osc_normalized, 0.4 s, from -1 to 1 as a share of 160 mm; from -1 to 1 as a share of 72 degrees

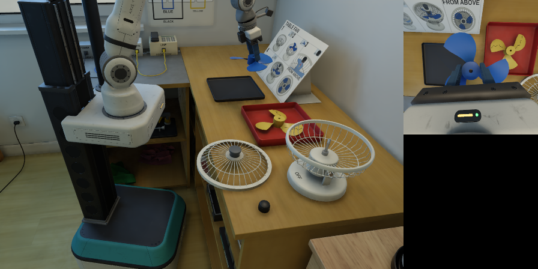R 532 257 227, 30 14 -94, 41 -91 0, 43. Base. Camera 464 -886 630, -10 81 -58, 99 13 2

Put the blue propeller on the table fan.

[0.247, -0.527, -0.002, 0.002, -0.004, -0.097, 0.35, 0.000, 0.000, 0.000]
